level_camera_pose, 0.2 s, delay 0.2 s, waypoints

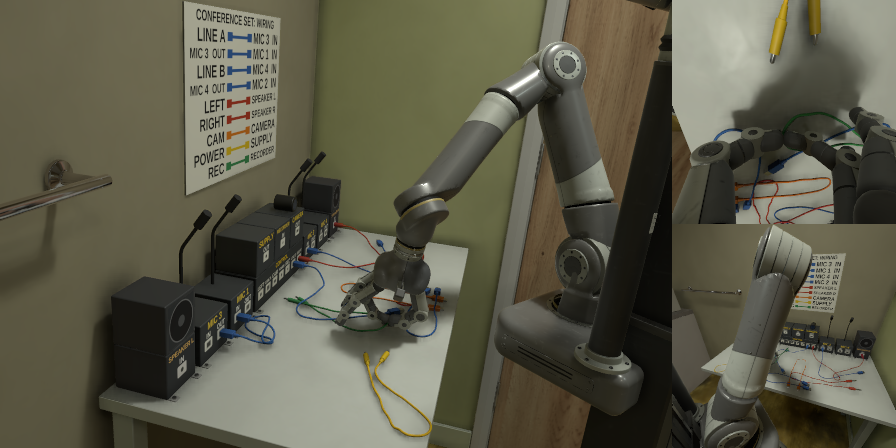R 147 548 1062, -12 97 20, -97 -16 19, 0, tips 0 -12 158, 30 94 176, 0 8 161, -30 95 176. Camera 574, 2 30 95, 100 -7 0
R537637515488597520403484519000t500500500i500500500m500500500r500500500

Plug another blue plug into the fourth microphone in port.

R538635515489597520403485519000t500506496m500489493
